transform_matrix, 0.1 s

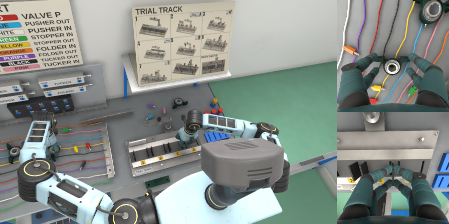R 384 -124 65, 0 0 -100, 0 -100 0, 0, tips 18 -6 130, 19 7 131, -19 7 130, -19 -6 130. L 506 496 55, -8 19 -98, 93 37 0, 64, tips 19 40 131, 19 -40 131, -19 -40 131, -19 40 131. Base. Camera -3 254 1107, 46 -29 -84, -30 -94 15
right matrix: 1.000 -0.002 -0.003 0.384 -0.002 -1.000 -0.005 -0.124 -0.002 0.005 -1.000 0.065; gripper: 0.000; thumb: 0.018 -0.006 0.130; index: 0.019 0.007 0.131; middle: -0.019 0.007 0.130; ring: -0.019 -0.006 0.130
left matrix: -0.366 0.928 -0.077 0.506 0.908 0.374 0.192 0.496 0.207 0.000 -0.978 0.055; gripper: 0.064; thumb: 0.019 0.040 0.131; index: 0.019 -0.040 0.131; middle: -0.019 -0.040 0.131; ring: -0.019 0.040 0.131
base: 0.000 0.000 0.000

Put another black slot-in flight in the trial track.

right matrix: 1.000 0.007 -0.002 0.385 0.007 -1.000 -0.018 -0.117 -0.002 0.018 -1.000 0.060; thumb: 0.018 0.019 0.114; index: 0.019 -0.031 0.100; middle: -0.019 -0.029 0.101; ring: -0.019 0.030 0.101
left matrix: -0.366 0.928 -0.077 0.506 0.907 0.374 0.192 0.496 0.207 0.000 -0.978 0.055
